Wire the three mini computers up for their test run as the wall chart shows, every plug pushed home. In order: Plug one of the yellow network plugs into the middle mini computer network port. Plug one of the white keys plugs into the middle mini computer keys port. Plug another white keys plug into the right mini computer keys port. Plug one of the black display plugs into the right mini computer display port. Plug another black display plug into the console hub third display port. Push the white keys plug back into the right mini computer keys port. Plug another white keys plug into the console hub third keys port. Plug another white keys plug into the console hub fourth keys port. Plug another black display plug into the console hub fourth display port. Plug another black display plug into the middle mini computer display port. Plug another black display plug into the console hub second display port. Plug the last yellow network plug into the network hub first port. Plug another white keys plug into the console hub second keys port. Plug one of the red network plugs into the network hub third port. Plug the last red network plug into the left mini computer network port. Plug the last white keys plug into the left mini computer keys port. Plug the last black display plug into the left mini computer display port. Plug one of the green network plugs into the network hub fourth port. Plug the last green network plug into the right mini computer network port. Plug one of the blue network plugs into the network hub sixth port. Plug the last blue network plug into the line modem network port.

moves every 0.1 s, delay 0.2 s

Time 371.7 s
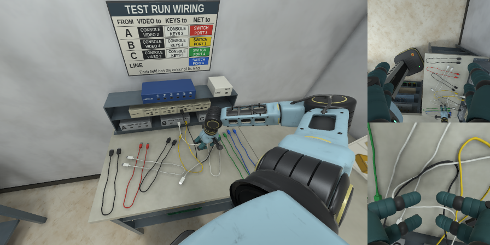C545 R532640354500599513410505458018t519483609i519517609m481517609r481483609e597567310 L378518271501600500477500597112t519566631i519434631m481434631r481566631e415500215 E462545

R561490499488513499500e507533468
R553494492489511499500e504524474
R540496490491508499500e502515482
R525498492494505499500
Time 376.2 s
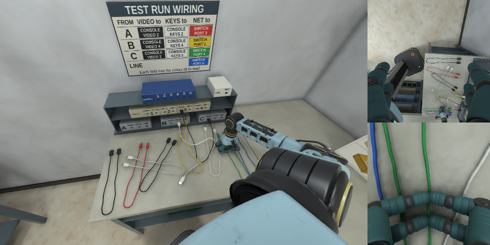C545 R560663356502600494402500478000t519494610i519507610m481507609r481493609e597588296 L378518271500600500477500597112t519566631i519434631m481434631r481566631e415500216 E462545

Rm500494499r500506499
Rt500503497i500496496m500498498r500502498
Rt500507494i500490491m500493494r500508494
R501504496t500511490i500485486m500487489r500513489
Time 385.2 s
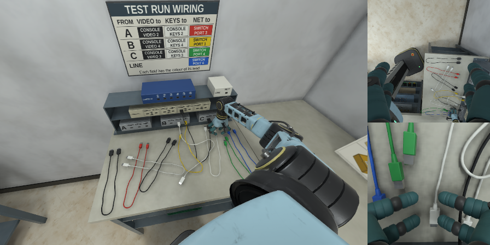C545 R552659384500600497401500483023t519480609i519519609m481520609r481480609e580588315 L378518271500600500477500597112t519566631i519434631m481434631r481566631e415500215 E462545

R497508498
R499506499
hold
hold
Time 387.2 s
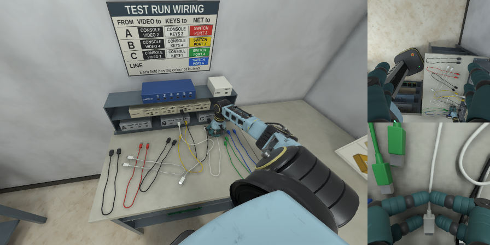C545 R550663384500600497401500483000t519494610i519507610m481516609r481485609e578590316 L378518271500600500477500597112t519566631i519434631m481434631r481566631e415500215 E462545

Rm500483487r500516487
Rm500484487r500516487
hold
Ri500482484
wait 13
R500495498
R500488498
R500479499
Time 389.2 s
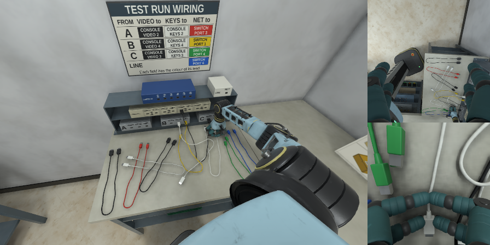C545 R550663383500600497401500483000t519495609i519506609m481513607r481487607e578590316 L378518271500600500477500597112t519566631i519434631m481434631r481566631e415500215 E462545

R501471499500501500500
R501462498
R500454498
R500446498
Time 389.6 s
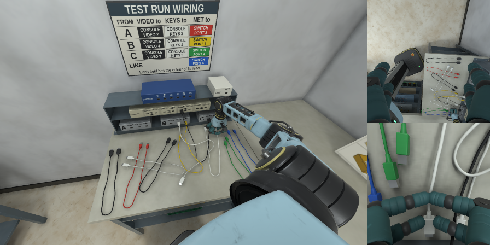C545 R550657383500600497401500484000t519495609i519506609m481513607r481487607e580588315 L378518271500600500477500597112t519566631i519434631m481434631r481566631e415500215 E462545

R501440498
R502437497501500500500
R505440495503500500500
R512467490504500501500t500512490
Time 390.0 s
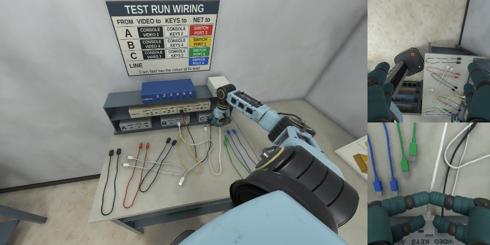C545 R551638383500600498401500484000t519495609i519506609m481513607r481487607e585581316 L378518271500600500477500597112t519566631i519434631m481434631r481566631e415500215 E462545

R517499486504500501500
R515531489
R508548496
R502552506
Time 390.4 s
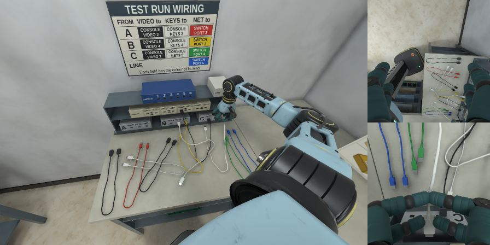C545 R554630381500600503401500484000t519495609i519506609m481513607r481487607e592573313 L378518271501600500477500597112t519566631i519434631m481434631r481566631e415500215 E462545

R498547514
R495536520t500512489
R494525523
R495516521
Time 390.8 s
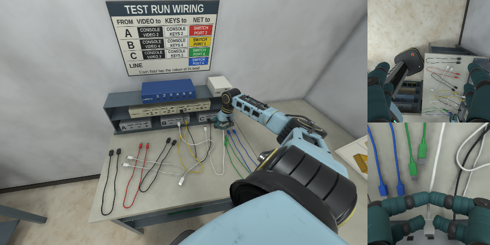C545 R556647383499600502401500484000t519495609i519506609m481513607r481487607e589579313 L378518271500600500477500597112t519566631i519434631m481434631r481566631e415500215 E462545

R496509517
R497504510
hold
R499499501
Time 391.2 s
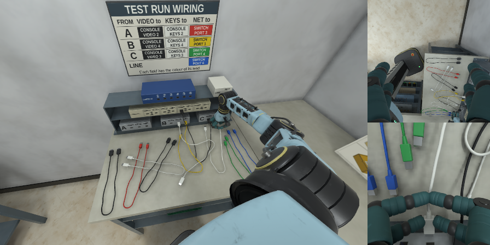C545 R554653390499600502401500484000t519495609i519506609m481513607r481487607e580585317 L378518271500600500477500597112t519566631i519434631m481434631r481566631e415500215 E462545

hold
hold
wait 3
R500498498
hold
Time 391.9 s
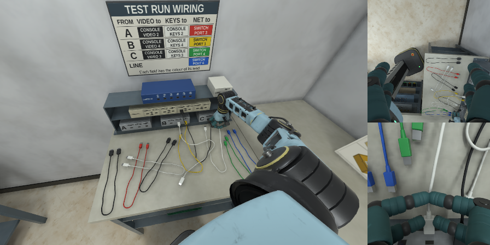C545 R554653391500600503401500484000t519495609i519506609m481513607r481487607e578586318 L378518271500600500477500597112t519566631i519434631m481434631r481566631e415500215 E462545

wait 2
R499498502
R499498505500499500500
R498498507
R498498507
R498498506
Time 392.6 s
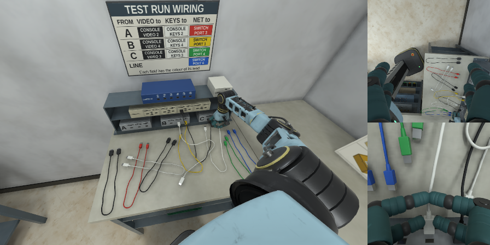C545 R554652392499600503401500484000t519495609i519506609m481513607r481487607e577586318 L378518271500600500477500597112t519566631i519434631m481434631r481566631e415500215 E462545

R499498506
R499498506
R499498507
R498498508
